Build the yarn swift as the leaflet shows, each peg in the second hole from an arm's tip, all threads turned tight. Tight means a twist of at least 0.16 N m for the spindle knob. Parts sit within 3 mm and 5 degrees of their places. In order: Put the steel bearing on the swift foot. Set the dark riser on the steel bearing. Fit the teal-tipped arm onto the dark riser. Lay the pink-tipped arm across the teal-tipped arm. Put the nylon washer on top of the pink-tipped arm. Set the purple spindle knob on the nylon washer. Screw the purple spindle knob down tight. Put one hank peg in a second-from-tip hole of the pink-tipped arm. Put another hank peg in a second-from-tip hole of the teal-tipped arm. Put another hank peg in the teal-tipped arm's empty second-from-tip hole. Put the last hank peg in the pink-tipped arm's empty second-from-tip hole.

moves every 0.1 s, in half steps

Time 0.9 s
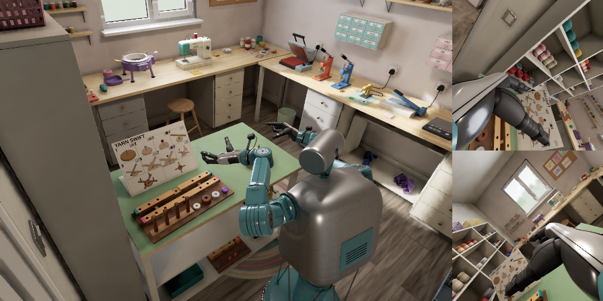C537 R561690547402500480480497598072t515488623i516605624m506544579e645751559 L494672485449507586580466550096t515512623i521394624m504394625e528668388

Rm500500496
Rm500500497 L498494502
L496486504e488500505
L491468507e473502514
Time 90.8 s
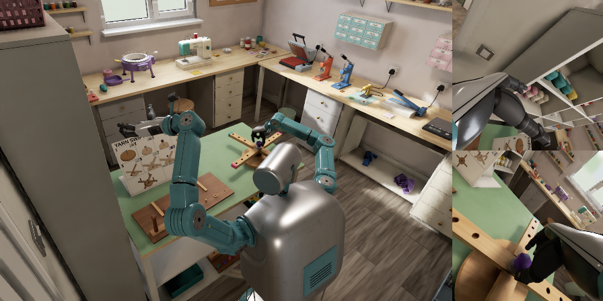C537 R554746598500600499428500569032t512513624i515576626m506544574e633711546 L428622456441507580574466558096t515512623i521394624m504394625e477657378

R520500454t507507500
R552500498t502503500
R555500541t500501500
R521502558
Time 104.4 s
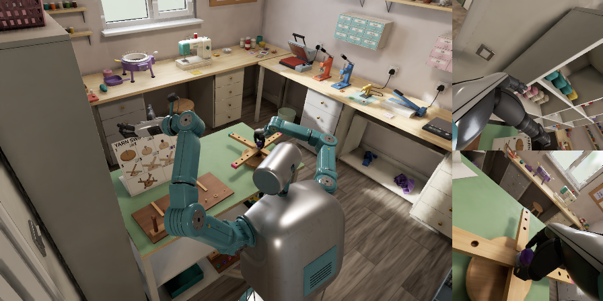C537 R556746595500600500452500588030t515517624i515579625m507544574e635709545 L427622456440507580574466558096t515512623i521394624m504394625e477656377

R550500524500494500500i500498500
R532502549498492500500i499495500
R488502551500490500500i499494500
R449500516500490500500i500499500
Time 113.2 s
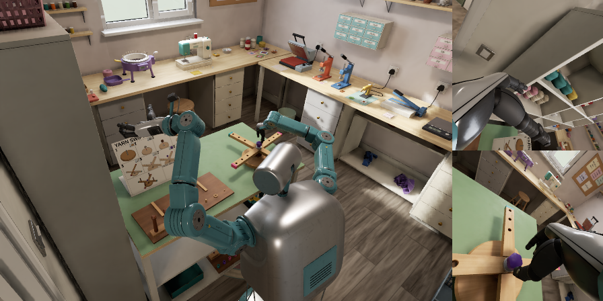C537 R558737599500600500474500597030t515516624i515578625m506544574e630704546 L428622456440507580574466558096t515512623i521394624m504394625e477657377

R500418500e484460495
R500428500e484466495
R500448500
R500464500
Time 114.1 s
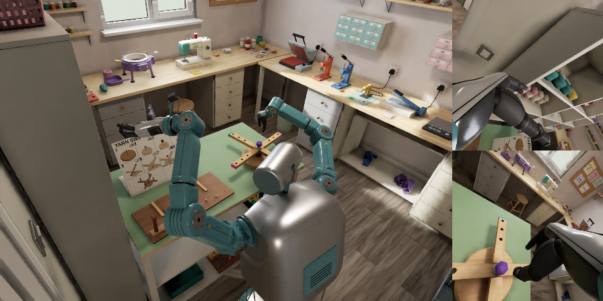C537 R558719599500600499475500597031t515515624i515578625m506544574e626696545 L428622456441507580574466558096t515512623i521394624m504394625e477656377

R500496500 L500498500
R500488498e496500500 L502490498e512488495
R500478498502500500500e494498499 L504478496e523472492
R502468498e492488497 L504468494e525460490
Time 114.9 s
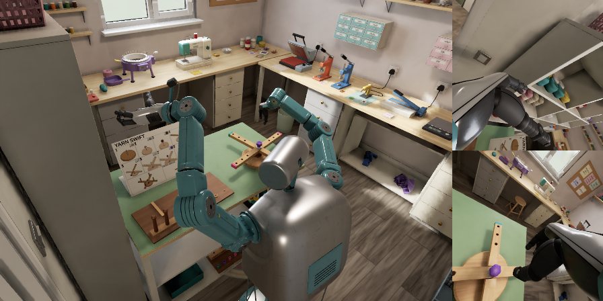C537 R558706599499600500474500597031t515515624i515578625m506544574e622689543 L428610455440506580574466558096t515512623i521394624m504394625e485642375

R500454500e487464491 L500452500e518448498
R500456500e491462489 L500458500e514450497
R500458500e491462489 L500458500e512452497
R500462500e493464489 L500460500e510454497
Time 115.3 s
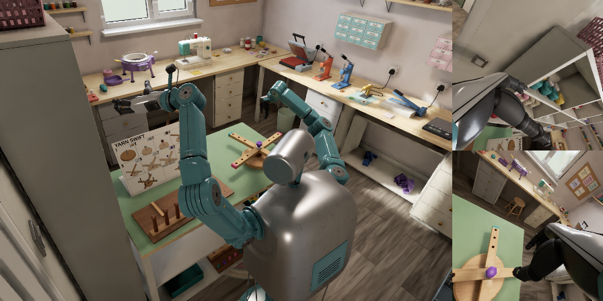C537 R558695599500600500474500597031t515515624i515578625m506544574e620681541 L429598454440506580574466558096t515512623i521394624m504394625e488631374

R500460500e491464489 L500460500e506456499
R500462500e491464489 L500460500e504458498
R500458500e491464489 L500460502e504458500
R498460500e491464489 L500460500e502458498
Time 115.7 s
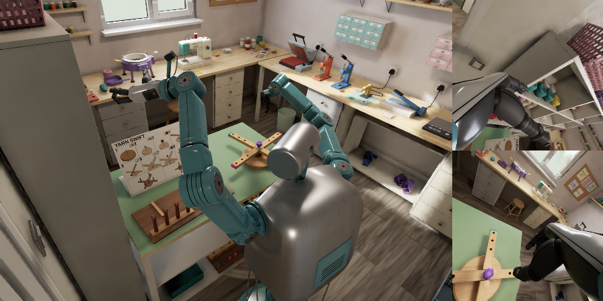C537 R558686598500600500474500597031t515515624i515578625m506544574e618673538 L429590455441506580574466558096t515512623i521394624m504394625e489621374

R500460502e491462489 L500460500e500458498
R500462500e491462489 L498462500e500458498
R498460500e491462489 L498462502e500458500
R500462502e491462489 L498460502e500458500
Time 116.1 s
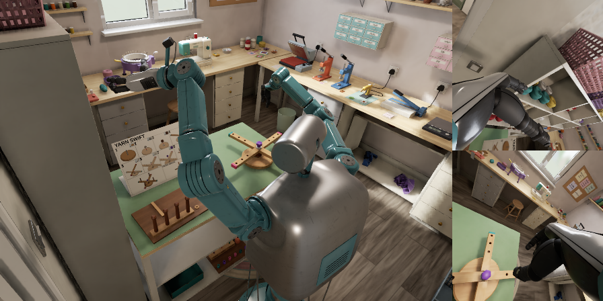C537 R558677599500600500474500597031t515515624i515578625m506544574e615665536 L428581455440506580574466558096t515512623i521394624m504394625e490612374

R500462502e491462489 L500460502e500458500
R500460500e489462489 L500460502e500458500
R500460500e489460489 L500458500e500458500
R498460500e487460489 L498458502e500458502
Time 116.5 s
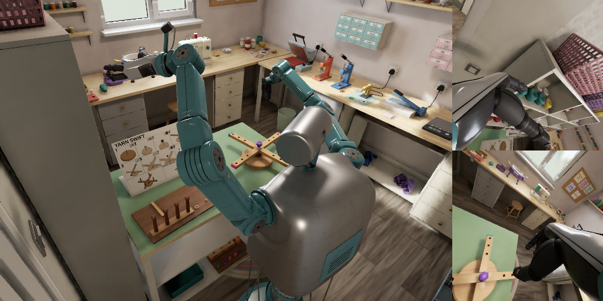C537 R558668599500600500475500597031t515515624i515578625m506544574e613656534 L428572455440506580574466558096t515512623i521394624m504394625e490603374

R500460502e487460489 L498460502e500458502
R498462500e487462491 L500462502498500500500e500460500
R500466500e489466491 L500466502e498460498
R500476502e491472493 L498474502e497464494
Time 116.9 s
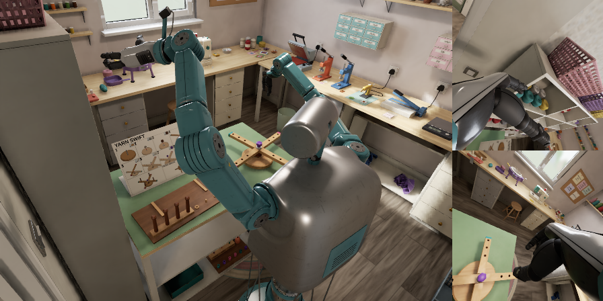C537 R558661599500600500475500597031t515515624i515578625m506544574e611648532 L428564455440507580574466558096t515512623i521394624m504394625e489594375

R498486502e490484495 L498484502e496476496
Re492500499 L498496502
hold
hold
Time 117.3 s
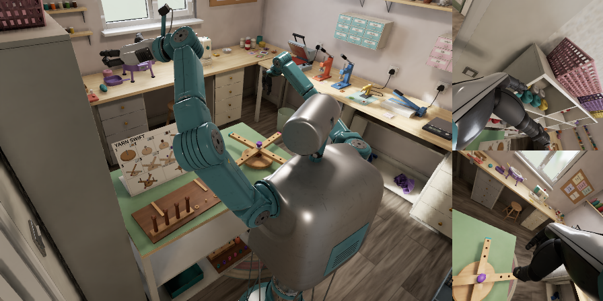C537 R557660599500600500475500597031t515515624i515578625m506544574e609647531 L427563456440507580574466558096t515512623i521394624m504394625e489591374

R500498500500500500500
R500498498
L500498500
B500500506
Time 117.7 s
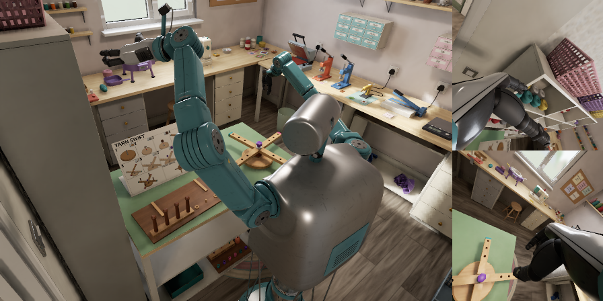C537 R557660599500600500474500597031t515515624i515578625m506544574e609647531 L428563456440507580574466558096t515512623i521394624m504394625e489591374

B500500517
B500500529
B500500540
B500500550
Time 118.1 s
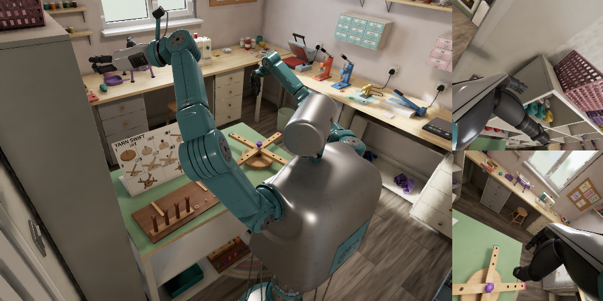C537 R542660597500600500467500594031t515515624i515578625m506544574e599647533 L425563443434507575569466564096t515512623i521394624m504394625e493591367

B500500559
B500500565
B500500570
B500500574
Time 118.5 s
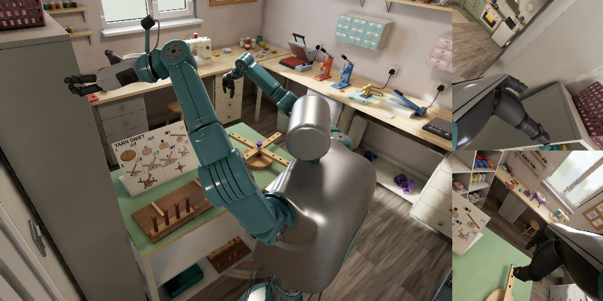C537 R507660586500600500448500586031t515515624i515578625m506544574e576647535 L422563412421507560555466576096t515512623i521394624m504394625e504591350

B500500575
B500500574
B500500571
B500500567
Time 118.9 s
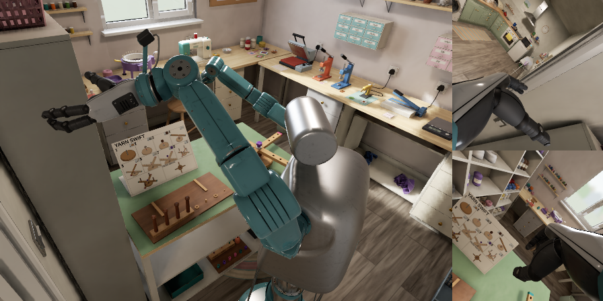C537 R466660561500600500428500570031t515515624i515578625m506544574e548647531 L428563372408507538534466588096t515512623i521394624m504394625e521591335

R502500502500500500500 B500500561
B500500553
B500500543
B500500532
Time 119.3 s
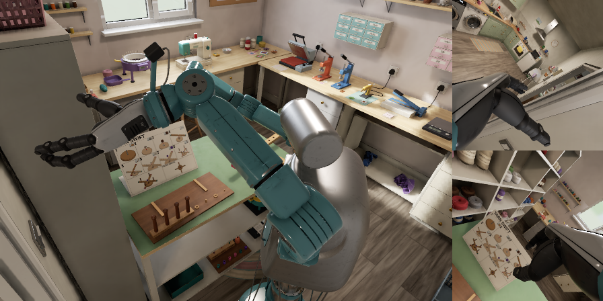C537 R445660542500600500418500558031t515515624i515578625m506544574e529647524 L437563349403507523520466592096t515512623i521394624m504394625e535591326

R500500500 B500500521
B500500510
hold
hold
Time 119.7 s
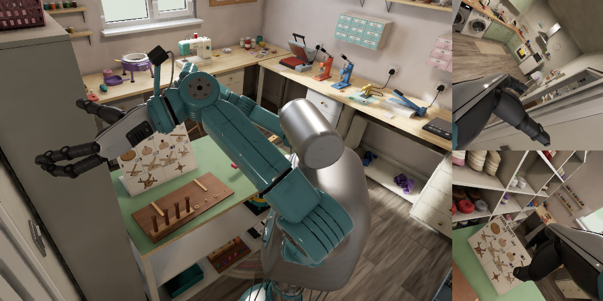C537 R441660538500600500417500556031t515515624i515578625m506544574e525647521 L438563345402507521517466593096t515512623i521394624m504394625e539591324

hold
hold
hold
R498504498
R497514494500498500500
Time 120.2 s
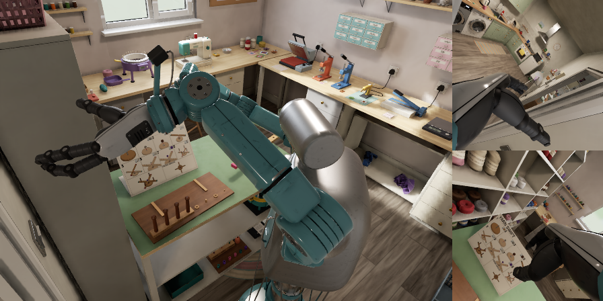C537 R441660538500600500417500556031t515515624i515578625m506544574e525647522 L438563345402507521517466593096t515512623i521394624m504394625e538591324

R491530487
R488548479498496500500
R485566469498492502500
R485582461496492504500e502568504
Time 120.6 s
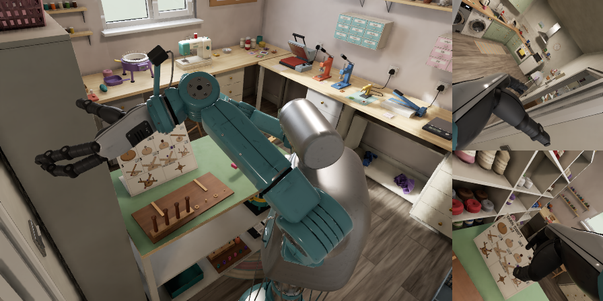C537 R438672532499600499415500552031t515515624i515578625m506544574e525654522 L438563345402507521517466593096t515512623i521394624m504394625e538591324

R488594453494492503500e502580498
R493602445492490503500e508586497
R501608440492490505500e518590500
R511612437490492505500e528594498
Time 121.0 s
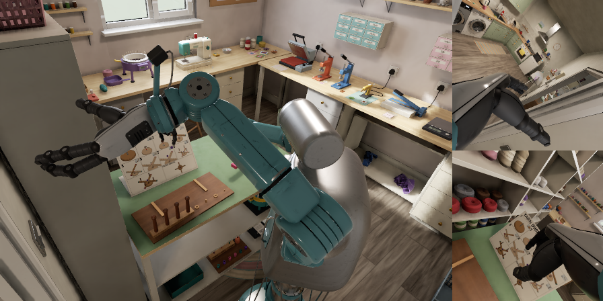C537 R437695520496600493411500546031t515515624i515578625m506544574e527673522 L438563345402507521517466593096t515512623i521394624m504394625e538591324

R522610434485492507500e535596495
R530604432483492509500e543596494
R538596433481494508500e551592492
R546584436481496506500e555584489
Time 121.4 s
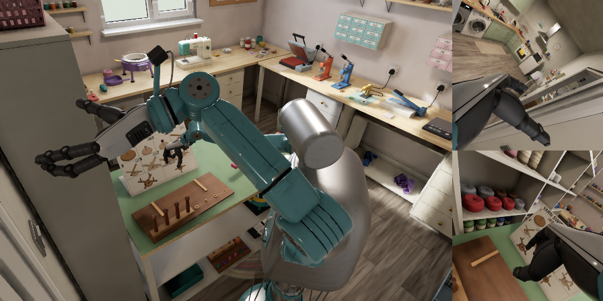C537 R444717505491598480409500542031t515515624i515578625m506544574e536693521 L438563345402507521517466593096t515512623i521394624m504394625e538591324

R551574442481498506500e559576487
R553562446483500509500e561566489
R552550454483500507500e561556489
R548540460486500505500e555546489
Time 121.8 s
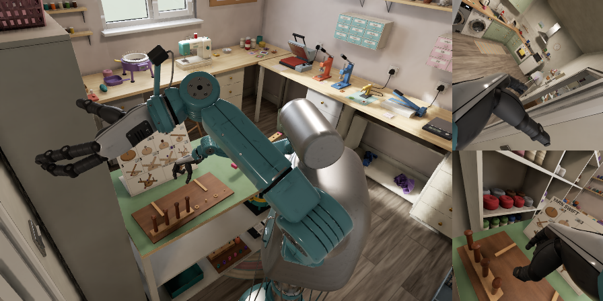C537 R455729493485594468409500541031t515515624i515578625m506544574e549708518 L438563345402507521517466593096t515512623i521394624m504394625e539591324

R543530467488502505500e549538490
R536522475490502505500e541530491
R526514482492500503500e531520493
R517508489
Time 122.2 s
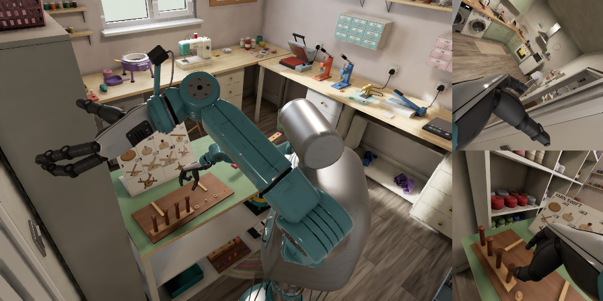C537 R462733488482591462409500542031t515515624i515578625m506544574e558715516 L439563345402507521517466593096t515512623i521394624m504394625e538591324

R508504495498500500500
hold
hold
hold
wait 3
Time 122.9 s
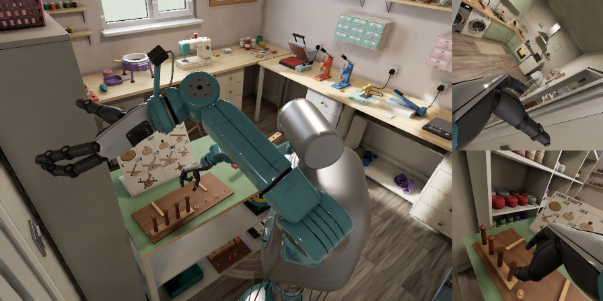C537 R463733488482591462409500542031t515515624i515578625m506544574e560715516 L438563345402507521517466593096t515512623i521394624m504394625e538591324

R500510500t500505500i500495500
R500524500
R500548500t500505500i500495500
R498566498t500504500i500496500
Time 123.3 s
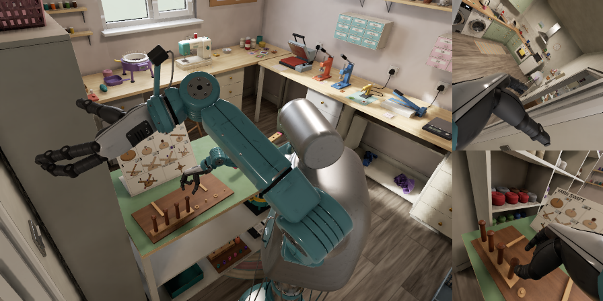C537 R462741488483591462409500542023t515520624i515573625m506544574e561717515 L438563345402507521517466593096t515512623i521394624m504394625e539591324

R497574492t500502500
R493570487t500506499i501493499m500500498
R495552486t500504500i500495500m500499500
R497530490t500504500i500495500m500500501
